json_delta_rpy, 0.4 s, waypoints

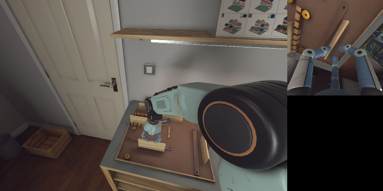R 427 268 994, 0 1 -100, -100 -1 0, 25, tips 0 -21 147, 18 10 146, -18 10 147. Base. Camera 54 229 1574, 78 18 -60, 22 -98 0

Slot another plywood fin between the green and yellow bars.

{"arm": {"position": {"x": 0.7, "y": -1.2, "z": -47.8}, "rotation": {"roll": -0.6, "pitch": 0.0, "yaw": 0.1}, "index": {"index_x": 0.1, "index_y": 0.0, "index_z": 0.0}, "middle": {"middle_x": -0.1, "middle_y": 0.0, "middle_z": 0.0}}, "base": {"forward": 0.0, "left": 0.2, "turn_left": 0.0}}
